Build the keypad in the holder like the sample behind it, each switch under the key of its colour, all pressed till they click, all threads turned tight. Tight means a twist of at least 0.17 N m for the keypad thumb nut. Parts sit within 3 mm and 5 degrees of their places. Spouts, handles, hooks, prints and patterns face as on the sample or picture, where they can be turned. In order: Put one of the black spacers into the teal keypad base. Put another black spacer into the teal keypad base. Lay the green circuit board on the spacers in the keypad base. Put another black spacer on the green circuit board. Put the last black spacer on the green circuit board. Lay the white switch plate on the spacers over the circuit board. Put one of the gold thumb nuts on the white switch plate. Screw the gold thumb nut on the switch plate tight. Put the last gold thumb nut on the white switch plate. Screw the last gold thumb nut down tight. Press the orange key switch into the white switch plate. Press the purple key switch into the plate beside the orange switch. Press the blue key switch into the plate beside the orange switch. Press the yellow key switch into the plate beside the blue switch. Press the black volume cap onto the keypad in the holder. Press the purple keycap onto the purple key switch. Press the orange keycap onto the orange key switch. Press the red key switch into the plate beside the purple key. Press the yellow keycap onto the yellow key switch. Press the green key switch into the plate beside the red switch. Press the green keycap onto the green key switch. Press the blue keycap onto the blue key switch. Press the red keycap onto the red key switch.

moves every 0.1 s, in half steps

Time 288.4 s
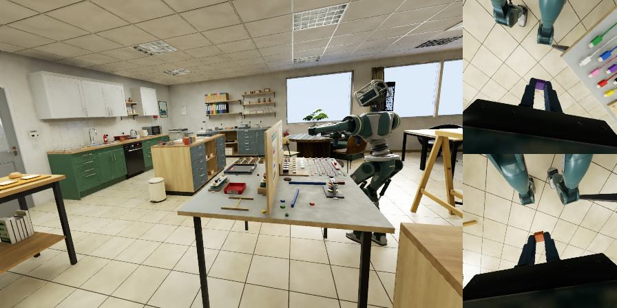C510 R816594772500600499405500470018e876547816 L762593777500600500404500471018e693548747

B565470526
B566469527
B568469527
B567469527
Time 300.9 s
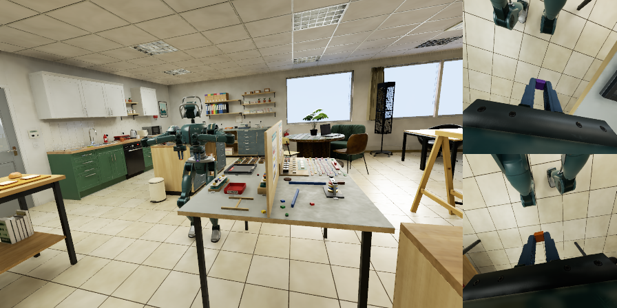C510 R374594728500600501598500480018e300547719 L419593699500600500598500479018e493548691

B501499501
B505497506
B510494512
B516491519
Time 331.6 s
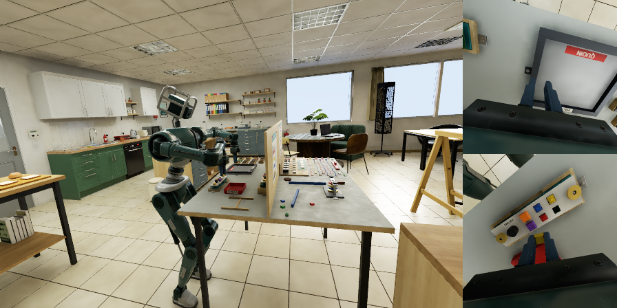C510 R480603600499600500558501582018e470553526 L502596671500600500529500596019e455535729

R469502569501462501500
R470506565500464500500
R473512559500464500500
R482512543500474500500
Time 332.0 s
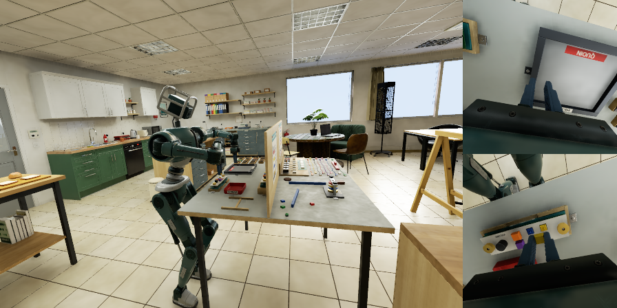C510 R473604615499600500531500595018e472553538 L502596671500600500529500596019e455535729

R492506520500488500500
R499502504
hold
hold
R500510500
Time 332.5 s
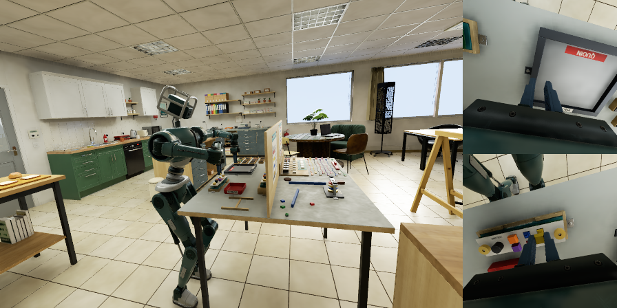C510 R472605616499600500529500596018e472554541 L502596671500600500529500596019e455535729

R500518503
R500520503
R500518503
R500516500
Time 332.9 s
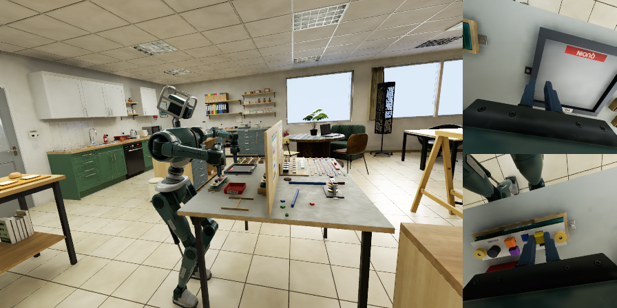C510 R472608616499600500529500596018e472555541 L502596671500600500529500596019e455535729

R500512500
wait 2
R500508500
R500516500
R500522500
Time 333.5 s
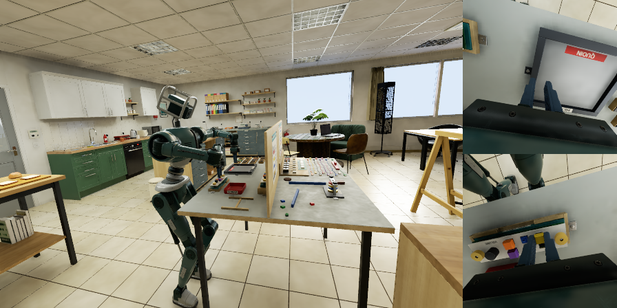C510 R472610616500600500529500596018e472556541 L502596671500600500529500596019e455535729

R500528500
R500528500501500501500
R500526500
R500512500
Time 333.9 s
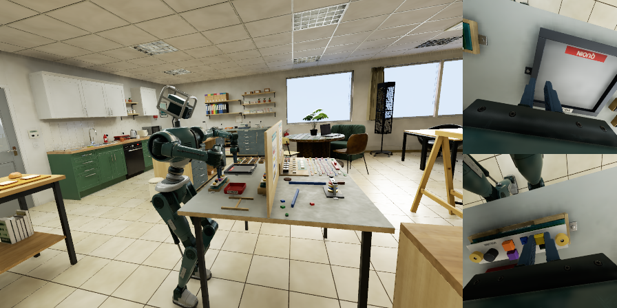C510 R472611616500600501528499596018e472557541 L502596670500600500529500596019e455535729

R500500500
R500498500
hold
hold
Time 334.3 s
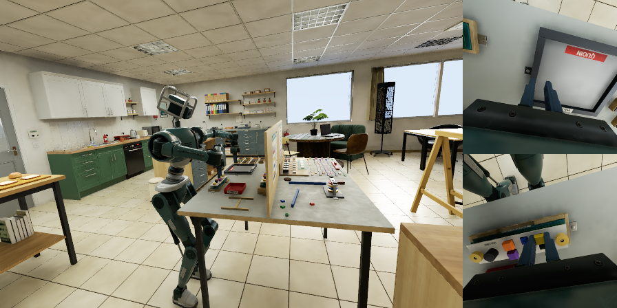C510 R472611616499600501529500596018e472557541 L502596671500600500529500596019e455535729

hold
R500498500500500500510
R500498500500500500504
hold
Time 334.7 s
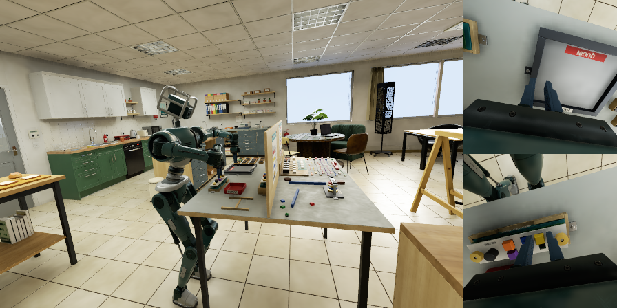C510 R472610616499600501529500596023e472556541 L502596671500600500529500596019e455535729

hold
R500498500
R500488500
R498476496
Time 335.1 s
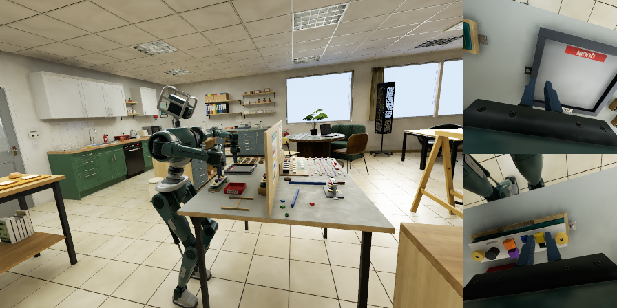C510 R472609616499600501529500596022e472556541 L502596671500600500529500596019e455535729

R494462471500498500500
R493458439500496500500
R489470411500496500500
R486486394500494500500
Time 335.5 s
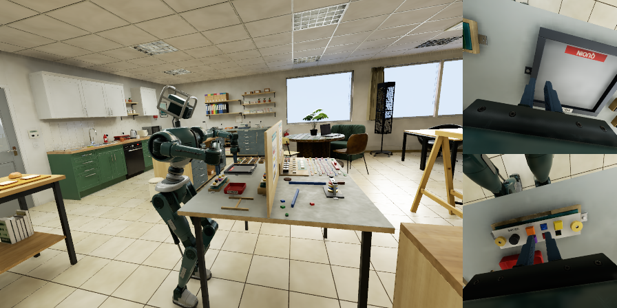C510 R471602605500600501527499596022e471552530 L502596671500600500529500596019e455535729

R484494385499494501500
R485496383499494501500
R485498386
R485496386499496499500
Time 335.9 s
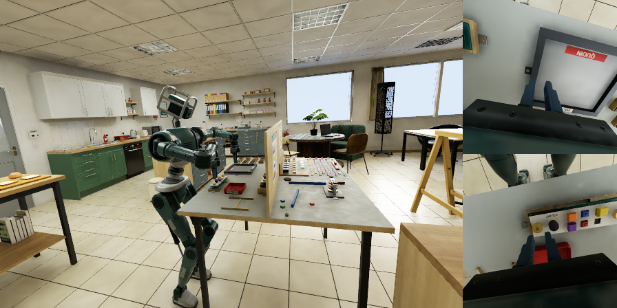C510 R467601578499600501523499597022e462551506 L502596671500600500529500596019e455535729

R484496385499494499500
R482496386499494501500
R478496388499494501500
R475496388499494501500
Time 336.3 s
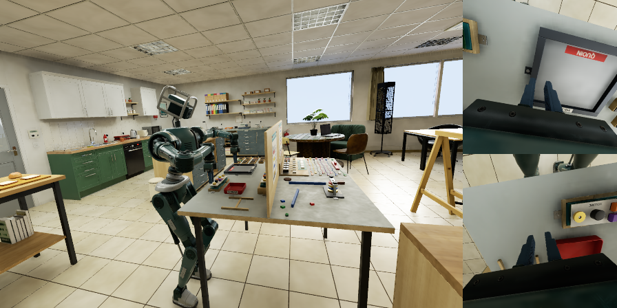C510 R463600554500600501518499598022e443549485 L502596671500600500529500596019e455535729

R471494389500494500500
R468494390500496500500
R464494391499496501500e363472448
R460494393499496501500 Le503502500
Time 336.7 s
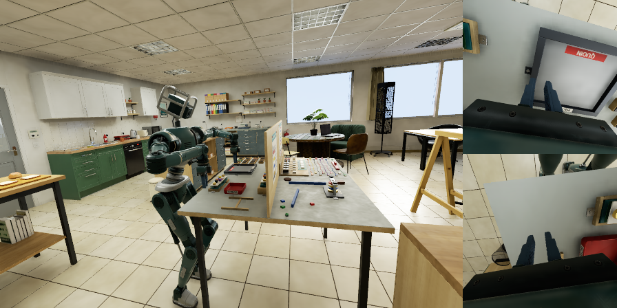C510 R457599534500600501515499599022e416544471 L502596671500600500529500596019e455535729

R456492394499494501500
R455492399500494500500
R461492413
R467496429499498499500
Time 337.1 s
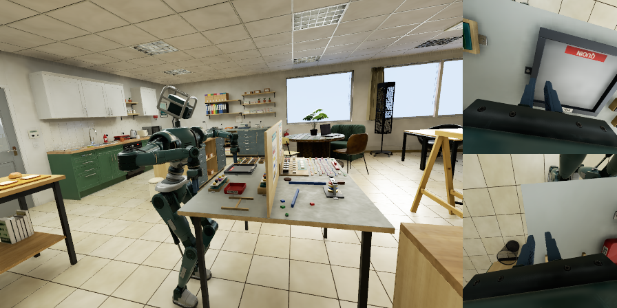C510 R447597512500600501512499599022e387539469 L502596671500600500529500596019e455535729

R483498460
R494500486499498501500
hold
hold
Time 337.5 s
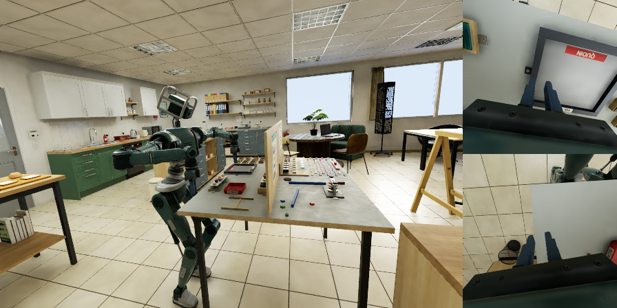C510 R445597509500600500511500599022e381538470 L502596671500600500529500596019e455535729

R500500500
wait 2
B498499503
B496496508
L500500500 B493493514
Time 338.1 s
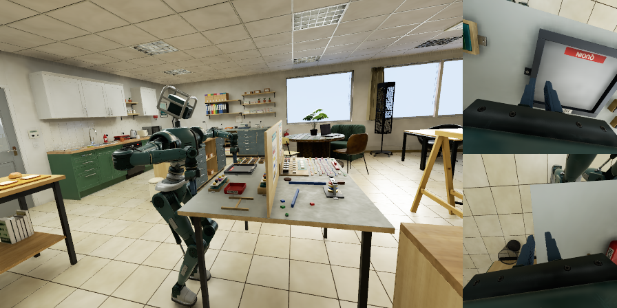C510 R445597509499600500510500600022e382538469 L501596671500600500528500596019e453535729

B491490520
B488487526
B486484532
B483481538
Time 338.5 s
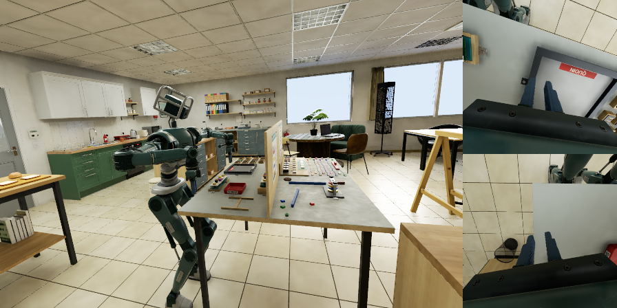C510 R446597509499600500503500600022e386538464 L490596675500600500521500598019e438535729

B481478543
B479476548
B477473553
B475471557
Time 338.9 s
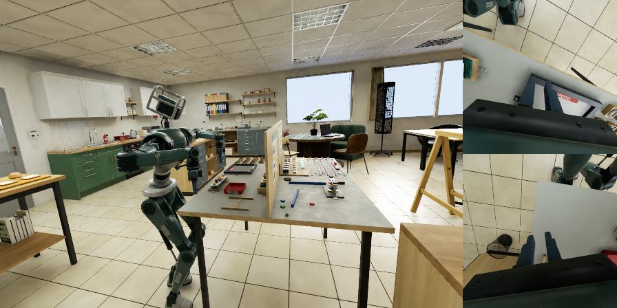C510 R448597508499600500489500599022e394538456 L468596679500600500508500600019e409535725

B473468562
B472466566
B470464570
B468462574
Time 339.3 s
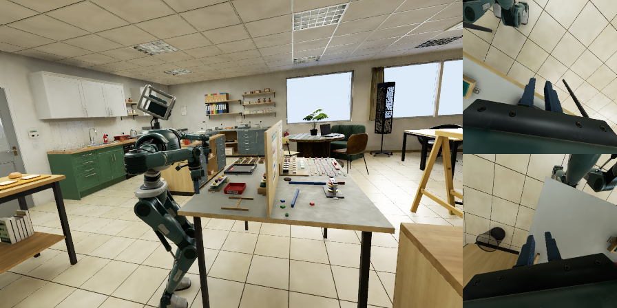C510 R450597508499600500470500595022e407538447 L438596680500600500489500599019e371535714

B467461576
B467459579
B466459580
B465458582
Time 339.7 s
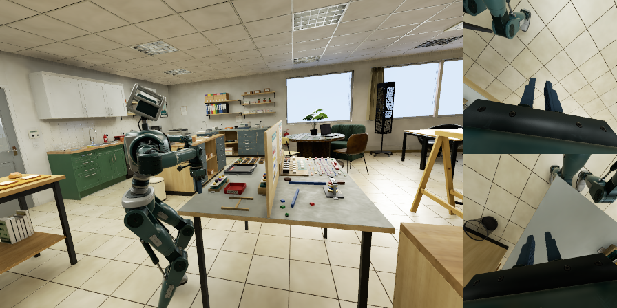C510 R452597509499600500449500586022e425538440 L402596673500600500466500594019e329535692

B464456584
B464455585
B465456585
B464456586
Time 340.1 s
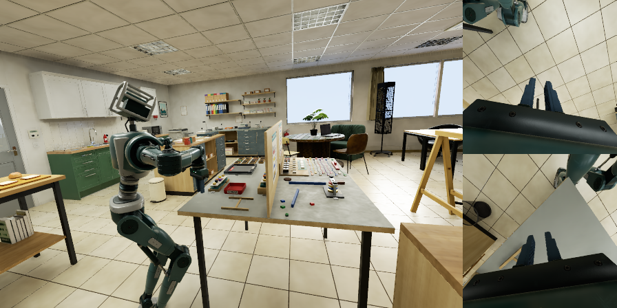C510 R455597510499600500432500573022e445538436 L370596659500600500447500585019e290535657

B464456586
B464456584
B465456583
B466458581
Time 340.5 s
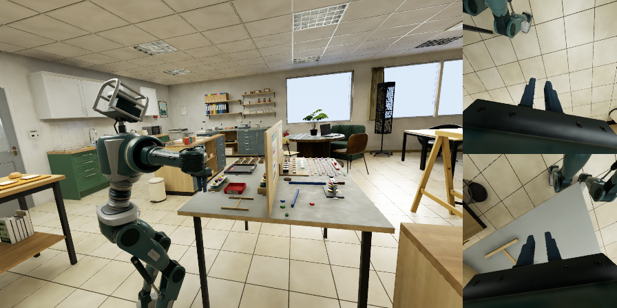C510 R457597512500600499416500554022e466538438 L338596636500600500428500569019e261535614

B467460578
B467461577
B468462574
B470464571
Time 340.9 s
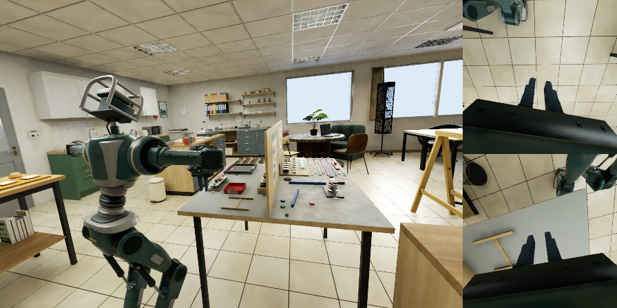C510 R458597514500600499405500531022e483538444 L312596604500600500413500549019e245535570

B472466567
B473468562
B474470559
B476472554
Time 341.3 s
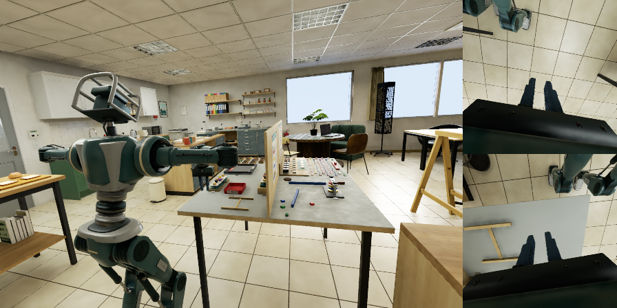C510 R459597516500600499401500513022e497538452 L299596577500600500405500531019e239535531

B479475549
B481478544
B483481539
B485484533
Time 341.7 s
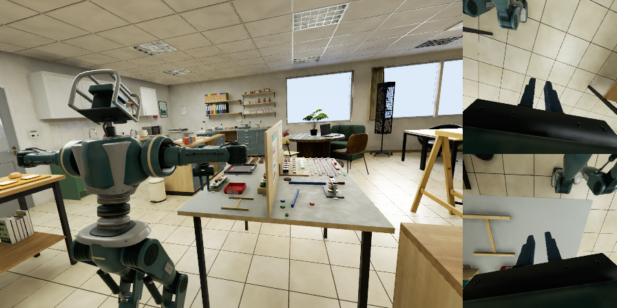C510 R460597518500600499400500500022e506538459 L293596557500600500402500519019e240535503

B488487527
B490490521
B493492515
B495495510
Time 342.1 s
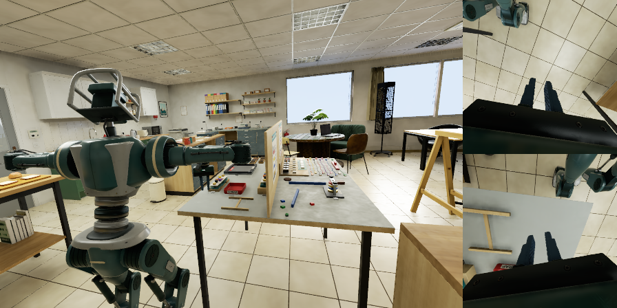C510 R460597519500600499400500493022e509538463 L290596547500600500401500512019e241535490

B498498503
B499497492
B499491479
B498485465
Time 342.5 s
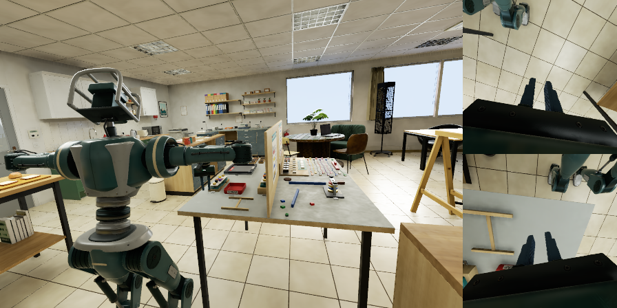C510 R462596516500600499400500495022e511538459 L293596548501600500401501514019e244535491

B497479452
B496475441
B495471433
B494468426
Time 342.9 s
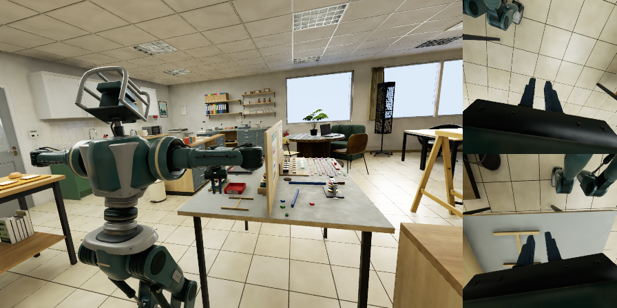C510 R480597498500600499401500511022e519538434 L319596556500600500405501530019e260535509

B494467423
B494467423
B494469425
B494471429
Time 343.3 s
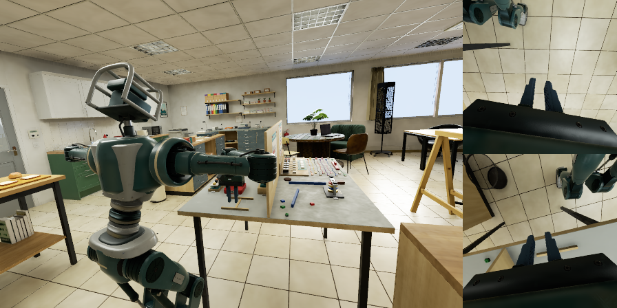C510 R499597469500600500406500533022e523538398 L355596561500600500414500550019e287535528

B495474438
B496477448
B497483460
B498489473
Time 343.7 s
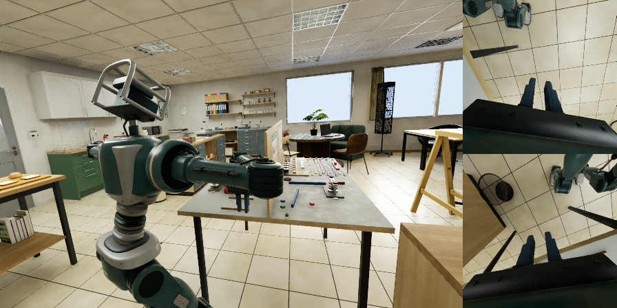C510 R509597445499600500412500547022e520538372 L380596559500600500422500563019e308535537

B499495487
hold
hold
hold
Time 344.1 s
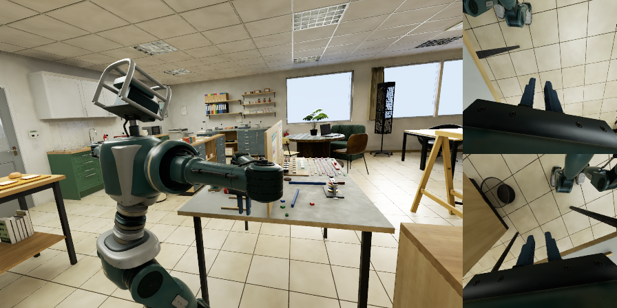C510 R509597442500600500413500549022e520538368 L383596559500600500424500565019e311535539

hold
hold
R527502500500498500508
R558506499500496500500
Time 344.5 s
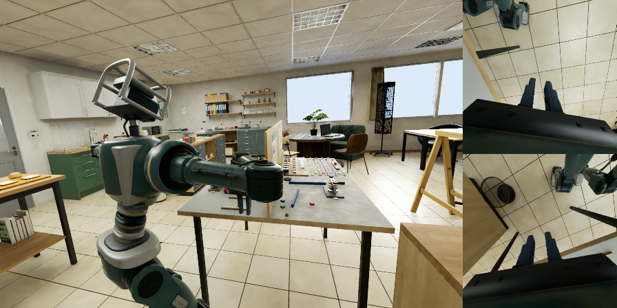C510 R511597442500600500413500549023e520538368 L383596559500600500424500565019e311535539

R586508498500494500500
R602510498500492500500
R612510499500490500500
R612510499501490499500
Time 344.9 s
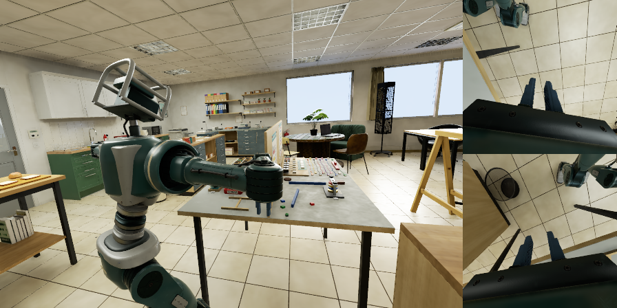C510 R531599442499600499410499544030e520538368 L383596559500600500424500565019e311535539

R614512506501492499500
R607514519501492499500
R599516542499492499500
R584516566499490499500
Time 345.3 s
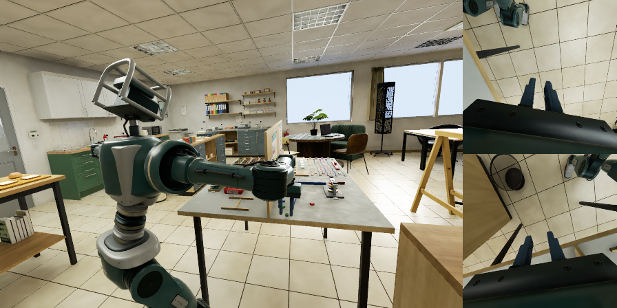C510 R554602445499600499408499539030e525541377 L383596559500600500424500565019e311535539

R558516591500490497500e538516595
R529516605501492499500
R509516611500492497500
R500522606500492497500
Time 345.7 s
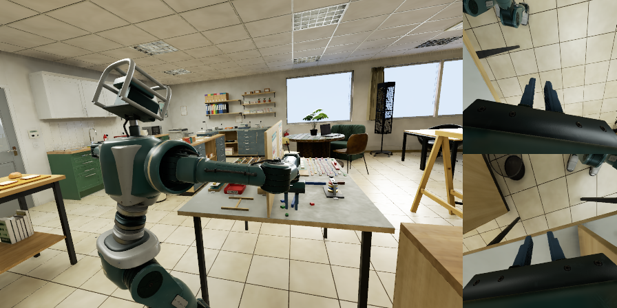C510 R562606465499600499405500533030e532544398 L383596559500600500424500565019e311535539

R498532582501492499500
R498538552500494500500
R498528526
R500510508
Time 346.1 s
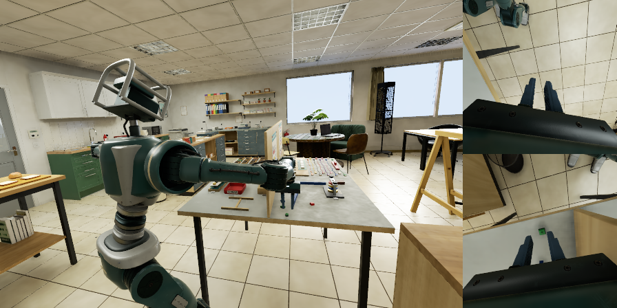C510 R562612478500600499404500528030e533548410 L383596559500600500424500565019e311535539

R500502500501500499500
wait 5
R499500501
hold
hold
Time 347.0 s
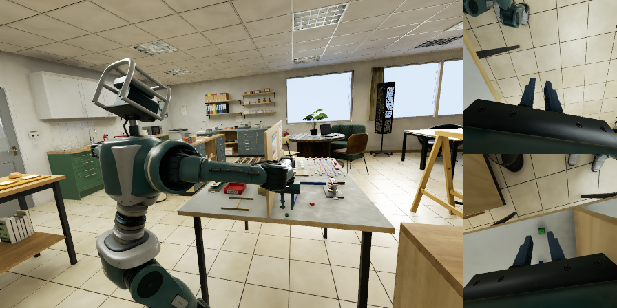C510 R561613478500600499404500528030e533548410 L383596559500600500424500565019e311535539

hold
R497516503
R495534506500498500500
R496542504
R499536501
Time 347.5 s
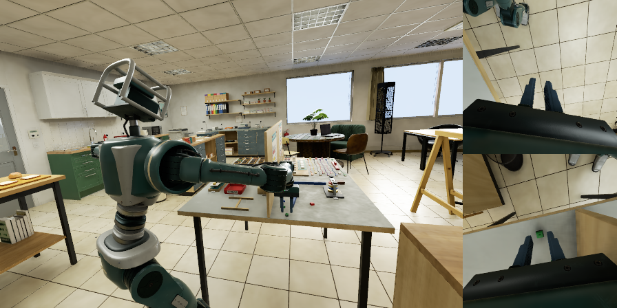C510 R561618479500600499404500528030e532550411 L383596559500600500424500565019e311535539

R500522500
hold
hold
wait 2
R500498500
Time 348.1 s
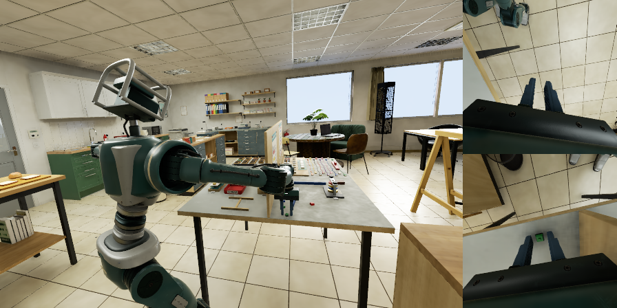C510 R561621479500600499404500528030e532551411 L383596559500600500424500565019e311535539

hold
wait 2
R500500500500500500480
hold
hold
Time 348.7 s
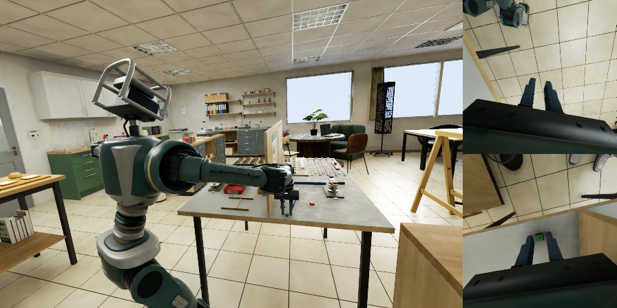C510 R561621479500600499404500528020e532551411 L383596559500600500424500565019e311535539

hold
hold
hold
R501484499500498500500
R501458496500492500500
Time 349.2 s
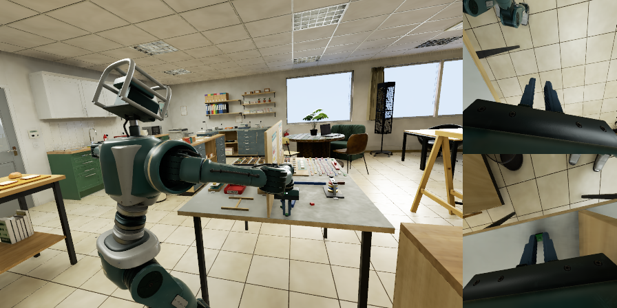C510 R561620479500600499404500527014e532551411 L383596559500600500424500565019e311535539

R502434480500484500500
R505428453500476500500
R511438423500468500500
R514464402499466501500
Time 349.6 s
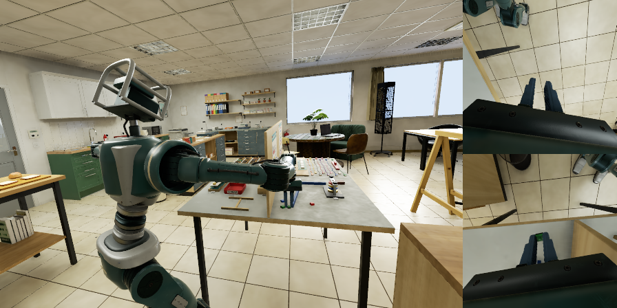C510 R562606470501600500401501511013e532545401 L383596559500600500424500565019e311535539

R515486389499466501500
R515494386499466501500
R516494387500466500500
R515494389500466500500
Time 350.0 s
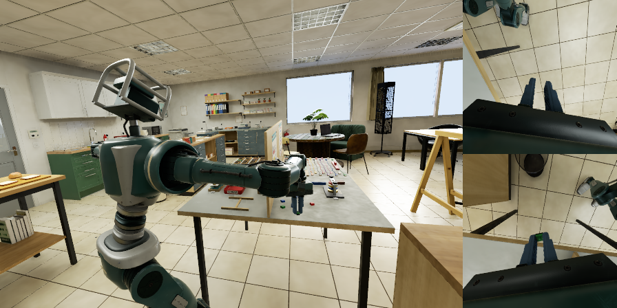C510 R565603446501600499401500486013e527542382 L383596559500600500424500565019e311535539

R516494387500466500500
R517494390500466500500
R515494397499470501500
R512496416499474501500
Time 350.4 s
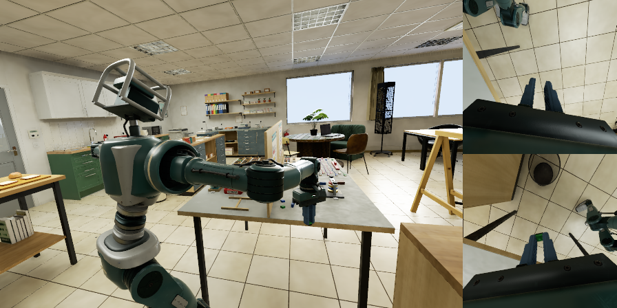C510 R568602424500600499407500464013e519538368 L383596559500600500424500565019e311535539

R509498443500482500500
R503498473500492500500
hold
hold
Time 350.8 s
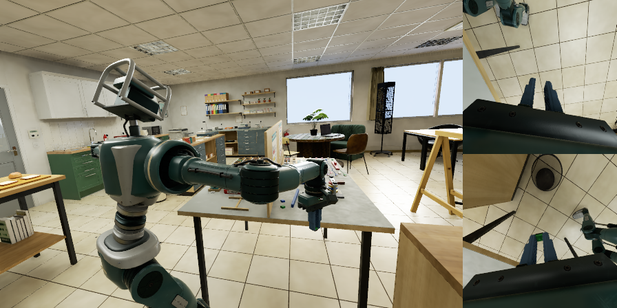C510 R569601416500600499410500456013e516537364 L383596559500600500424500565019e311535539

hold
hold
B499501501
B494503507
B484508519
